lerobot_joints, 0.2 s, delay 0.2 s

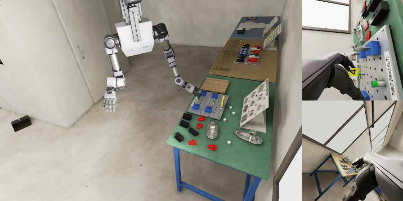R joints 0 0 120 -14 -52 5, 535 -313 405, 51 -19 -84, 85 -7 53, 96, tips 15 -12 123, 26 105 124, 5 106 125, -16 106 122, -40 102 103. L joints -35 18 76 -93 -38 83, 227 478 102, 8 76 -65, -98 -4 -17, 76, tips 15 1 126, 25 -91 125, 5 -90 125, -11 -40 66, -27 -37 59. Torso joints 767. Base. Camera 1539 -190 1152, -79 12 -60, 25 96 -13
{"right_j1.pos": 0.0, "right_j2.pos": 0.1, "right_j3.pos": 120.1, "right_j4.pos": -14.1, "right_j5.pos": -52.0, "right_j6.pos": 5.4, "right_grip.pos": 100, "right_thumb_x.pos": 15.0, "right_thumb_y.pos": -12.1, "right_thumb_z.pos": 123.1, "right_index_x.pos": 25.9, "right_index_y.pos": 105.4, "right_index_z.pos": 124.4, "right_middle_x.pos": 5.0, "right_middle_y.pos": 106.3, "right_middle_z.pos": 125.3, "right_ring_x.pos": -16.1, "right_ring_y.pos": 106.2, "right_ring_z.pos": 121.7, "right_little_x.pos": -39.7, "right_little_y.pos": 102.0, "right_little_z.pos": 103.2, "left_j1.pos": -35.0, "left_j2.pos": 17.5, "left_j3.pos": 76.4, "left_j4.pos": -92.9, "left_j5.pos": -37.7, "left_j6.pos": 83.3, "left_grip.pos": 79, "left_thumb_x.pos": 14.7, "left_thumb_y.pos": 0.7, "left_thumb_z.pos": 125.9, "left_index_x.pos": 24.6, "left_index_y.pos": -91.4, "left_index_z.pos": 125.3, "left_middle_x.pos": 5.0, "left_middle_y.pos": -89.7, "left_middle_z.pos": 125.2, "left_ring_x.pos": -11.3, "left_ring_y.pos": -40.0, "left_ring_z.pos": 65.9, "left_little_x.pos": -27.0, "left_little_y.pos": -37.3, "left_little_z.pos": 59.1, "t1.pos": 767.5, "forward.pos": 0.0, "left.pos": 0.0, "turn_left.pos": 0.0}

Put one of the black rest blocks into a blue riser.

{"right_j1.pos": 0.0, "right_j2.pos": 0.0, "right_j3.pos": 120.1, "right_j4.pos": -14.1, "right_j5.pos": -52.0, "right_j6.pos": 5.4, "right_grip.pos": 100, "right_thumb_x.pos": 15.0, "right_thumb_y.pos": -12.0, "right_thumb_z.pos": 123.1, "right_index_x.pos": 25.9, "right_index_y.pos": 105.4, "right_index_z.pos": 124.4, "right_middle_x.pos": 5.0, "right_middle_y.pos": 106.3, "right_middle_z.pos": 125.3, "right_ring_x.pos": -16.1, "right_ring_y.pos": 106.2, "right_ring_z.pos": 121.8, "right_little_x.pos": -39.7, "right_little_y.pos": 102.0, "right_little_z.pos": 103.2, "left_j1.pos": -36.3, "left_j2.pos": 18.2, "left_j3.pos": 89.6, "left_j4.pos": -74.1, "left_j5.pos": -22.9, "left_j6.pos": 61.5, "left_grip.pos": 59, "left_thumb_x.pos": 14.9, "left_thumb_y.pos": -9.5, "left_thumb_z.pos": 124.5, "left_index_x.pos": 24.0, "left_index_y.pos": -81.5, "left_index_z.pos": 125.6, "left_middle_x.pos": 5.0, "left_middle_y.pos": -77.5, "left_middle_z.pos": 125.3, "left_ring_x.pos": -11.3, "left_ring_y.pos": -40.0, "left_ring_z.pos": 66.0, "left_little_x.pos": -27.2, "left_little_y.pos": -37.3, "left_little_z.pos": 59.2, "t1.pos": 767.4, "forward.pos": 0.0, "left.pos": 0.0, "turn_left.pos": 0.0}
